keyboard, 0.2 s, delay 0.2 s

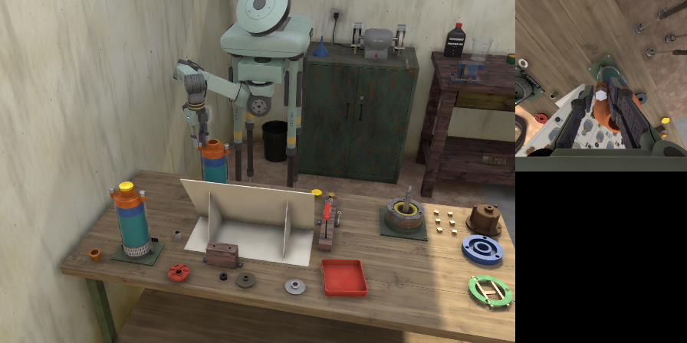R -235 860 1595, 0 100 0, 73 0 68, 26. Base. Camera 1142, 0 53 85, 100 0 0

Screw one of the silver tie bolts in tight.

> a1 f1 q22
